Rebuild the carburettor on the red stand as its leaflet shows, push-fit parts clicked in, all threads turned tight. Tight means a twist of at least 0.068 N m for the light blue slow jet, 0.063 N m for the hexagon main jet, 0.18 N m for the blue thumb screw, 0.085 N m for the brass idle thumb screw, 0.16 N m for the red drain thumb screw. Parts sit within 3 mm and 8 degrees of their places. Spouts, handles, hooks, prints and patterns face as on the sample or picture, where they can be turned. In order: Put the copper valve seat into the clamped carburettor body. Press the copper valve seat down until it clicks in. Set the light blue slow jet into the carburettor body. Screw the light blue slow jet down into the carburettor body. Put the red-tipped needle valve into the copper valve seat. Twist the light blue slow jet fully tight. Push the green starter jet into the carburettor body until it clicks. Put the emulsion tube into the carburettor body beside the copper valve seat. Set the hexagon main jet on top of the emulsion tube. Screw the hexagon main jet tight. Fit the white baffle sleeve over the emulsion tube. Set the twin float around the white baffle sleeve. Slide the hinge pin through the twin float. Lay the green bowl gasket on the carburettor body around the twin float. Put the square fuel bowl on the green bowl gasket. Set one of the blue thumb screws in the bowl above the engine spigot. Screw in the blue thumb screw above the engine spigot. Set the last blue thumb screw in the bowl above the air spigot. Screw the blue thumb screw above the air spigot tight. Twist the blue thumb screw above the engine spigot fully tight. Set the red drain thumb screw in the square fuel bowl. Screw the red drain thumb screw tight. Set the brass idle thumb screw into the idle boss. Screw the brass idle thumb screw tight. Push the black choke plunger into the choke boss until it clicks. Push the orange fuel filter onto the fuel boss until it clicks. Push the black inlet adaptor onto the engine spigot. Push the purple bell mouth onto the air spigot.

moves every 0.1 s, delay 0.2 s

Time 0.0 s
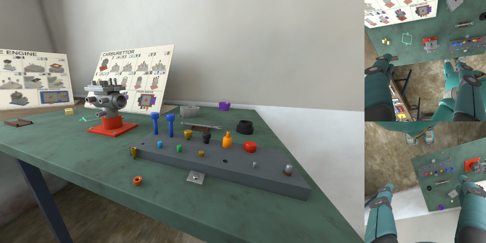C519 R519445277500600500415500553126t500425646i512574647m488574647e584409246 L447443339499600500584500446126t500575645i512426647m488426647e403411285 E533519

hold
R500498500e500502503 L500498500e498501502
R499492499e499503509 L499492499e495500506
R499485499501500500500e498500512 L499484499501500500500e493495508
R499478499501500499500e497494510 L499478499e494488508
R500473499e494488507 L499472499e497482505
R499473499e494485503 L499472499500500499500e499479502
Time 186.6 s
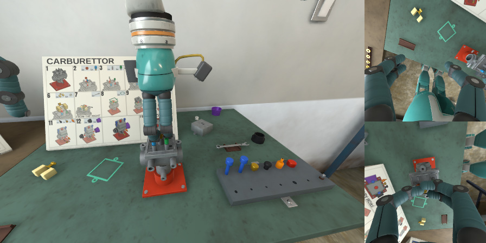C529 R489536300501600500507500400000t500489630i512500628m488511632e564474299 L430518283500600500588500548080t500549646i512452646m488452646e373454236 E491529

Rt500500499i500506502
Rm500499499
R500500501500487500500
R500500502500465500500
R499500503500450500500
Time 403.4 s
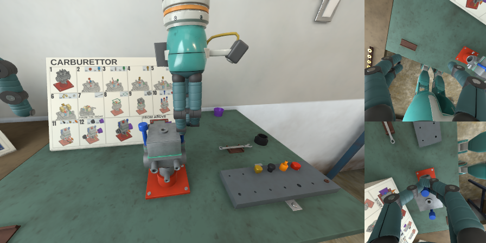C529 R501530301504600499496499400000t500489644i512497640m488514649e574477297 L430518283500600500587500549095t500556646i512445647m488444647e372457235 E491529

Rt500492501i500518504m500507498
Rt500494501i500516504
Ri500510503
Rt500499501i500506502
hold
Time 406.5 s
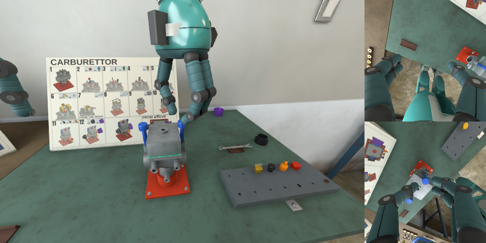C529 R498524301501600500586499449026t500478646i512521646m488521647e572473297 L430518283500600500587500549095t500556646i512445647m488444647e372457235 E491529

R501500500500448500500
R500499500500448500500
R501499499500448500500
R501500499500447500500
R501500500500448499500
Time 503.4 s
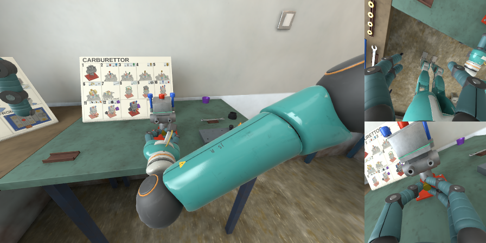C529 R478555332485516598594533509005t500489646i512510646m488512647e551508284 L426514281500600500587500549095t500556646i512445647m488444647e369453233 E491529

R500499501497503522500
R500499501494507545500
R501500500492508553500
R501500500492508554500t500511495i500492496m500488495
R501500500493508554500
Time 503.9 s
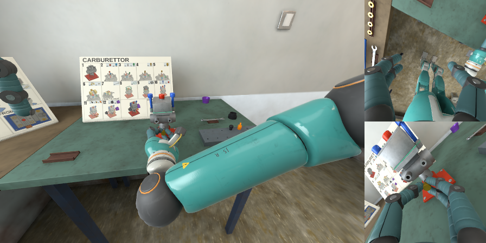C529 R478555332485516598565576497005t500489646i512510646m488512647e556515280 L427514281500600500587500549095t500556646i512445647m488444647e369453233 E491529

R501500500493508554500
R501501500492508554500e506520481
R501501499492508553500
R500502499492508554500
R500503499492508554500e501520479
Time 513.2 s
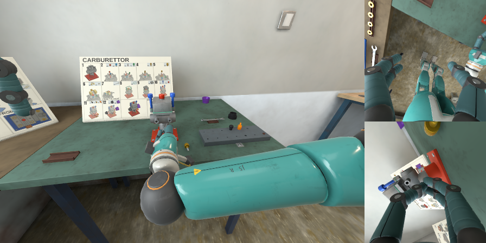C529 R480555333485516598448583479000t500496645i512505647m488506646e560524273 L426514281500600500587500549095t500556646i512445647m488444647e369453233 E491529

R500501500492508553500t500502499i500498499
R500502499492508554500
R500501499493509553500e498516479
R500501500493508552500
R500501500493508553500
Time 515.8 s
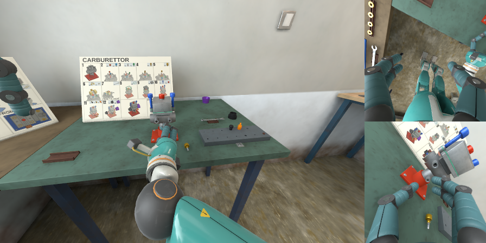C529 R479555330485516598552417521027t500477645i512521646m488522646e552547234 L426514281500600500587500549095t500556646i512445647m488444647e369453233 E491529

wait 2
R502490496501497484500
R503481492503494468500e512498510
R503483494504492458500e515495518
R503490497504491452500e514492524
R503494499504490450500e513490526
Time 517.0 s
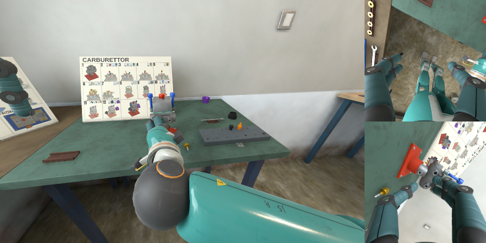C529 R481547327485524596434425508029t500476645i512522646m488522647e562541250 L426514281500600500587500549095t500556646i512445647m488444647e369453233 E491529

R503496500504486451500e507478531
R503495500504486451500e506475531
R503494501503485451500e504472530
R503495501503484451500e503471529
R503496501503483451500e502469529
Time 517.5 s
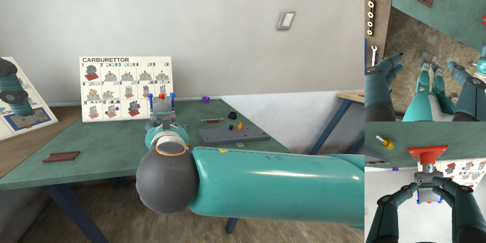C529 R483545327485530594402507482029t500476645i512522646m488522647e567530266 L426514281500600500587500549095t500556646i512445647m488444647e369453233 E491529

R504496501502483452500e500467528
R504494501501483452500e499464527
R504495500501481452500e497462525
R504496500500480453500e498460523
R505496501499479454500
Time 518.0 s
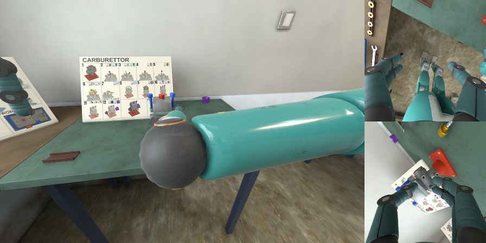C529 R485543327486539591455580459029t500476645i512522646m488522647e567512282 L426514281500600500587500549095t500556646i512445647m488444647e369453233 E491529

R506495501497478454500
R507496501496476455500
R508496502494474456500
R510496502490473458500
R513497502484471461500
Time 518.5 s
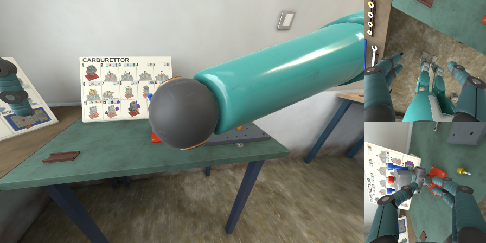C529 R488541327487553584548578459029t500476645i512522646m488522647e566489292 L426514281500600500587500549095t500556646i512445647m488444647e369453233 E491529

R516498502478471465500
R516499502477474472500
R514499502479477479500
R511500502483481485500
R508500501488486490500
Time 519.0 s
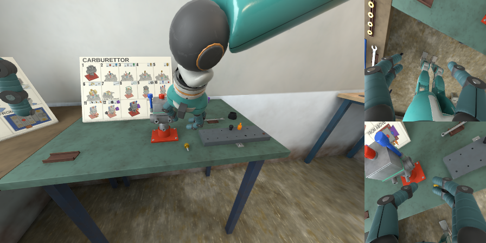C529 R496541328492582556597520484029t500476645i512522646m488522647e569463295 L426514281500600500587500549095t500556646i512445647m488444647e369453233 E491529

R504500500493492495500
hold
R500500500
hold
hold
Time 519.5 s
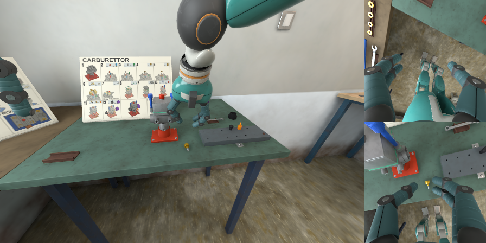C529 R499541328494591542600507500029t500476645i512522646m488522647e571457295 L426514281500600500587500549095t500556646i512445647m488444647e369453233 E491529

Rt500493503i500508503m500508503
Rt500480505i500524505m500524505
Rt500460503i500539503m500541502
Rt500456498i500540499m500542498
Rt500467495i500531495m500531495
Rt500482495
hold
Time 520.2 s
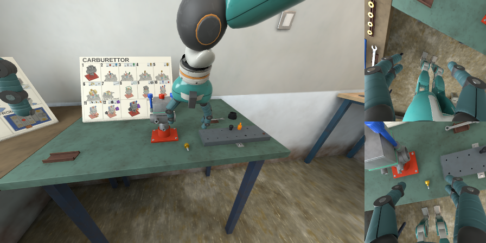C529 R499541328494591542600507499098t500442650i512556651m488558651e570457295 L426514281500600500587500549095t500556646i512445647m488444647e369453233 E491529

hold
R505483499t500504500i500496500m500497500
R510465498t500513500i500488500m500488500
R512457498i500488500
R511460497t500511499i500489499m500490499
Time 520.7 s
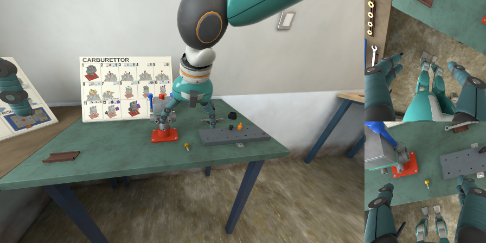C529 R499538328494591542600507500126t500425646i512572647m488573647e572455295 L426514281500600500587500549095t500556646i512445647m488444647e369453233 E491529

R509465498t500507500i500489500m500490500e510469490
R508470499t500506500i500488500m500489500e501456487
R506476499t500505500i500488500m500488500e495453485
R504483498t500506500i500488497m500489500e489458485
R503491499t500507500i500488492m500489495e492473489
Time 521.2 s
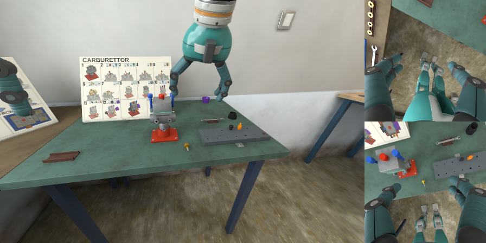C529 R505518327494590542600507500096t500441646i512553647m488555647e578438289 L426514281500600500587500549095t500556646i512445647m488444647e369453233 E491529

Rt500508500i500487486m500488490e497490496
Rt500509499i500488487m500487485
Rt500509495i500490491m500489488
Rt500509492i500490496m500490493
Rt500510489i500491499m500490498
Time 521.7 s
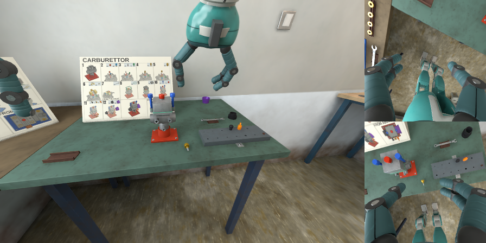C529 R506514327494591542600507500066t500452646i512533634m488536638e575426285 L427514281500600500587500549095t500556646i512445647m488444647e369454233 E491529

Rt500512488i500495500m500494499
R499500501500500501500t500510491i500496500m500494499
R498500502500501503500t500508495
R496500503501503504500t500506499
R494500504501504506500t500506500m500499500
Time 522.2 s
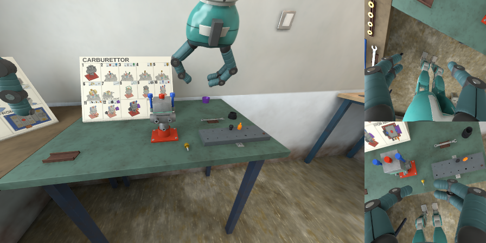C529 R506513327494591542600507500037t500469631i512523631m488524631e575426285 L426514281500600500587500549095t500556646i512445647m488444647e369453233 E491529

R492500505501504508500t500505500
R490499506501506511500t500506498i500498499m500498499
R488498507501507513500t500502500i500501500m500499500
R487498508501508514500t500502499i500498499m500497499
R486497509501508516500t500499501i500501501m500501501
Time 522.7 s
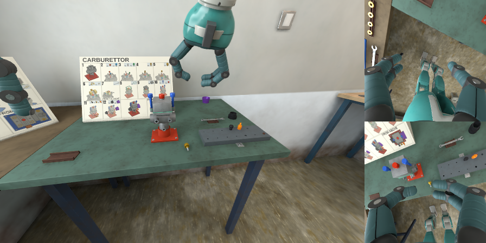C529 R502513329484588544597523491026t500478629i512520630m488521630e577429286 L426514281500600500587500549095t500556646i512445647m488444647e369453233 E491529

R485496509500509519500
R484494509499510521500e508509501
R484493509498510522500e508509501
R483492509497510523500e510512501
R484492508495510524500e511515502
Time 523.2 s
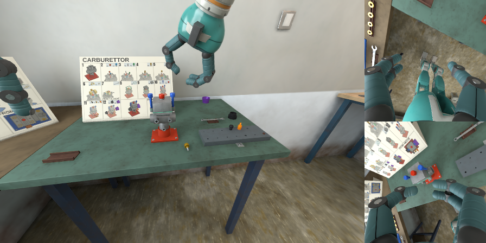C529 R494511334465581548583550476026t500478629i512521631m488521631e581433287 L427514281500600500587500549095t500556646i512445647m488444647e369453233 E491529

R485488507494509525500e512514500
R486489506492509527500e513515500
R487485504491508527500e513515499
R489487502489507527500e514517500
R491485501488505527500e514516499
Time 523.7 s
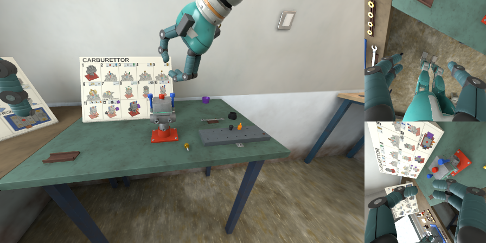C529 R484504338438562548543578455026t500478630i512521631m488521631e588442287 L426514281500600500587500549095t500556646i512445647m488444647e369453233 E491529

R493486499486504526500e514517498
R495484497485502524500e514516496
R496485493484499524500e513516496
R497487489484496522500e513516496
R497488484484492519500e512516497
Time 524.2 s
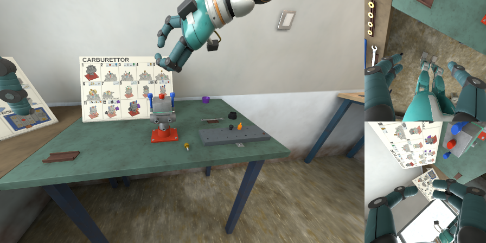C529 R479496337419542542505576435026t500478630i512521631m488521631e593449286 L426514281500600500587500549095t500556646i512445647m488444647e369453233 E491529

R497488478486486515500e510514497
R496492472492481509500e505512499
R495497467499477502500e500508501
R495505465505475496500e495506504
R496512467511474491500e491503505
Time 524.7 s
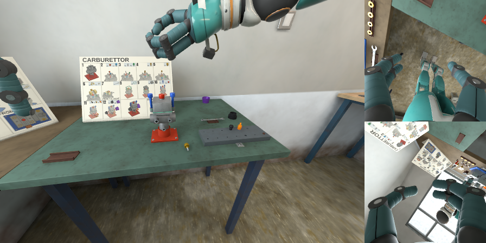C529 R477489326404523515501556417026t500478630i512521631m488521631e599456285 L426514281500600500587500549095t500556646i512445647m488444647e369453233 E491529

R499517470516473488500e487500507
R503521476519474486500e485497507
R507526482520475484500e484497508
R510525488520476483500e483494507
R514527495520477481500e482495507
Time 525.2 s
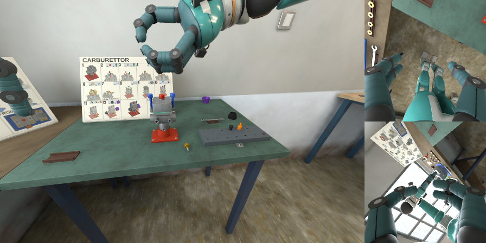C529 R477497309412541477546567442027t500478630i512521631m488521631e594457287 L426514281500600500587500549095t500556646i512445647m488444647e369454233 E491529

R517525502520480481500e483494506
R519523508518482481500e484494506
R521520512517484481500e484494506
R522516516516487481500e486494504
R521511518515489482500e486494503
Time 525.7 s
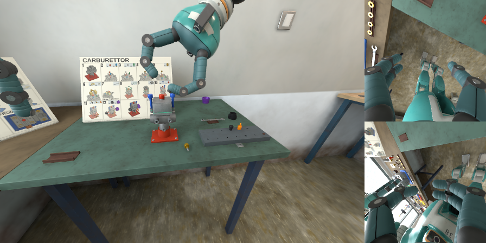C529 R486511307443576468581558493027t500478630i512521631m488521631e585455291 L427514281500600500587500549095t500556646i512445647m488444647e369454233 E491529

R520508519514491483500e487495503
R519506520513492484500e488496503
R517502519511494485500e489496503
R515500517510495487500e490496502
R513499515508496489500e492497501
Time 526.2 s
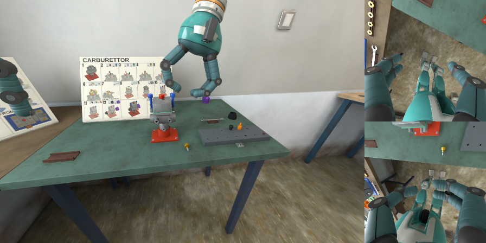C529 R498518317477596484594526523027t500478630i512521631m488521631e578452293 L426514281500600500587500549095t500556646i512445647m488444647e369453233 E491529

R511497513507497491500e493497501
R508498510505498493500e495499501
R506498508504499494500e496499501
R504498505503499496500
hold
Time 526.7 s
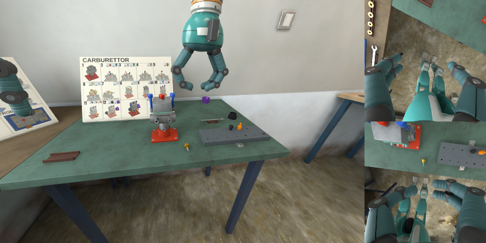C529 R505518326497600497595504532027t500478630i512521631m488521631e574451293 L426514281500600500587500549095t500556646i512445647m488444647e369453233 E491529

hold
hold
R499504501t500501500i500499500m500499500
R497522503500499501500
R494541506500498502500
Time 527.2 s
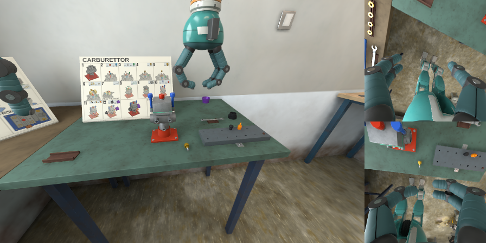C529 R506517327500600500595500533026t500478630i512521631m488521631e573451294 L426514281500600500587500549095t500556646i512445647m488444647e369453233 E491529

R493551508500497503500t500501500m500499500
R493551508500497504500
R492550507500497503500
R492550507500497503500
R492545504
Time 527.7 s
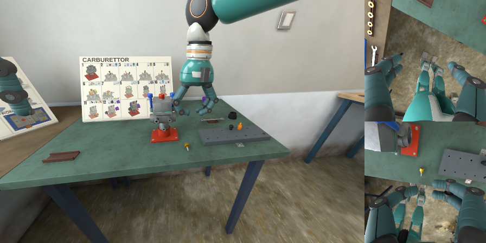C529 R503540330496600499593504537024t500479630i512520631m488520631e570462295 L427514281500600500587500549095t500556646i512445647m488444647e369453233 E491529

R493537502
R494528500
R496520500
R498510500
R499503500
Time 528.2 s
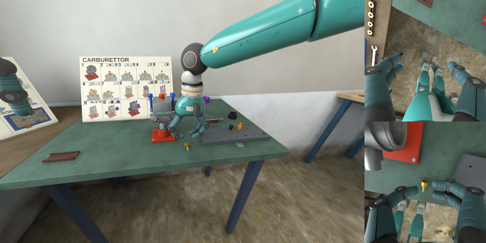C529 R499560332493600499592507539024t500479630i512520631m488520631e564476295 L426514281500600500587500549095t500556646i512445647m488444647e369453233 E491529

hold
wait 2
R500503499500499500500
R500507499500498500500
R499509499500498500500
R499508499500498500500
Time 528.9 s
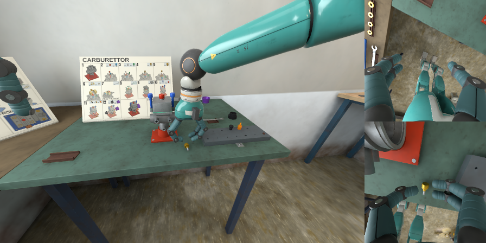C529 R498563331493600499592507539024t500479630i512520631m488520631e563478295 L426514281500600500587500549095t500556646i512445647m488444647e369453233 E491529

R500508499
R500508499500499500500
R499505500
R499502500
hold
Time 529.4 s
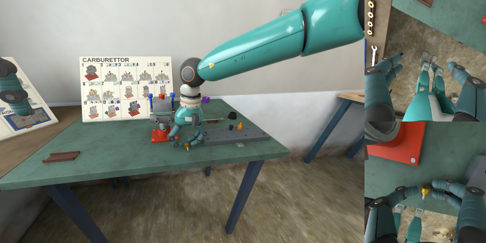C529 R498567331493600499591507542024t500479630i512520631m488520631e562481295 L426514281500600500587500549095t500556646i512445647m488444647e369453233 E491529

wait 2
R500502500
R500503500
R500503500
R500502500
R500503500
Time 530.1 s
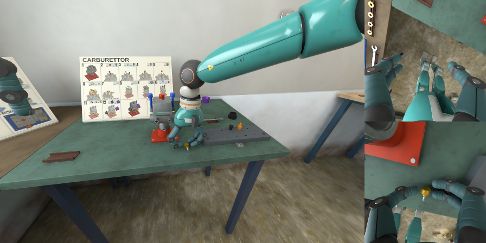C529 R498568331493600499591507542024t500479630i512520631m488520631e561482295 L426514281500600500587500549095t500556646i512445647m488444647e369453233 E491529

R500503500
R500500500
hold
hold
hold
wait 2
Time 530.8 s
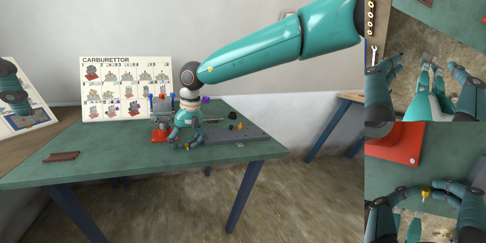C529 R498569331493600499591507542024t500479630i512520631m488520631e561482295 L426514281500600500587500549095t500556646i512445647m488444647e369453233 E491529

hold
hold
R500500501
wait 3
Rt500504500i500495500m500495500
hold
Rt500504500i500494500m500495500
Rt500503500i500494500m500495500
Rt500503500i500494500m500495500
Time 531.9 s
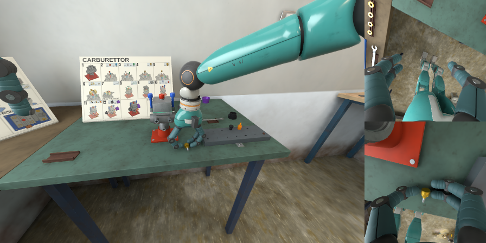C529 R498569331493600499591507542018t500481630i512517631m488517631e561482295 L426514281500600500587500549095t500556646i512445647m488444647e369453233 E491529

Rt500503500i500494500m500495500
Rt500499500i500494500m500500499
Ri500494499m500501499
Rt500501499i500499499m500498499
Rt500504498i500499498m500496499
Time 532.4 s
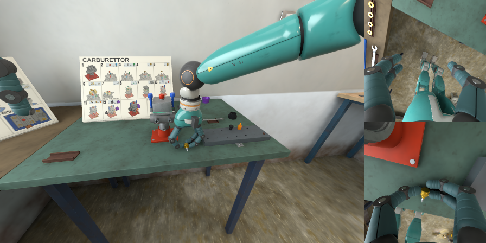C529 R498569331493600499591507542010t500484630i512508631m488513631e561482295 L426514281500600500587500549095t500556646i512445647m488444647e369453233 E491529

Rt500505497i500499498m500495498
Ri500499499
Rt500504498m500495498
Rt500503499i500499500
hold
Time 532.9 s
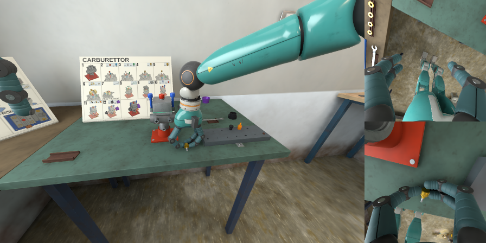C529 R498569331493600499591507542007t500485629i512506629m488512631e561482295 L426514281500600500587500549095t500556646i512445647m488444647e369453233 E491529

hold
R500498500
R500495500
R501493499
R501492498
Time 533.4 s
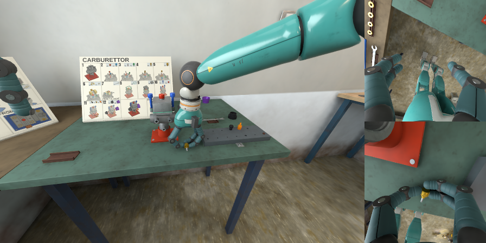C529 R498568331493600499591507542006t500485629i512505629m488512631e561482295 L426514281500600500587500549095t500556646i512445647m488444647e369453233 E491529

R502491498
R503490497
R504490496
R503490496
hold
